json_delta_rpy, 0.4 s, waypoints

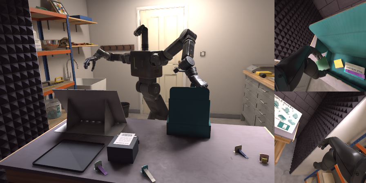R 425 -298 1204, 41 11 -91, 87 24 42, 57, tips 15 10 124, 24 83 126, 7 83 125, -10 40 67, -21 39 59. L 260 758 1090, -2 1 -100, -16 -99 -1, 45, tips 15 -13 124, 23 -72 125, 7 -73 125, -10 -43 56, -22 -41 51. Base. Camera 1185 1366 1414, -60 -76 -24, -78 63 -4

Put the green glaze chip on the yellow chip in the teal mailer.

{"right": {"position": {"x": 0.9, "y": 1.0, "z": 0.2}, "rotation": {"roll": -0.1, "pitch": 0.0, "yaw": 0.0}, "thumb": {"thumb_x": 0.1, "thumb_y": -0.2, "thumb_z": 0.0}, "index": {"index_x": 0.0, "index_y": 0.2, "index_z": 0.0}, "middle": {"middle_x": 0.0, "middle_y": 0.1, "middle_z": 0.0}, "ring": {"ring_x": 0.0, "ring_y": -0.1, "ring_z": 0.0}, "little": {"little_x": 0.5, "little_y": 0.0, "little_z": -0.8}}, "left": {"position": {"x": 34.2, "y": 14.2, "z": -73.3}, "rotation": {"roll": 0.2, "pitch": -1.0, "yaw": -15.4}, "grip": 0.32, "thumb": {"thumb_x": 0.8, "thumb_y": -16.0, "thumb_z": -2.0}, "index": {"index_x": -0.8, "index_y": 7.9, "index_z": -1.6}, "middle": {"middle_x": -0.5, "middle_y": 6.0, "middle_z": -1.7}, "ring": {"ring_x": -0.1, "ring_y": -0.2, "ring_z": -0.2}, "little": {"little_x": 0.4, "little_y": 0.0, "little_z": -0.1}}, "base": {"forward": -0.1, "left": 0.0, "turn_left": 0.0}}
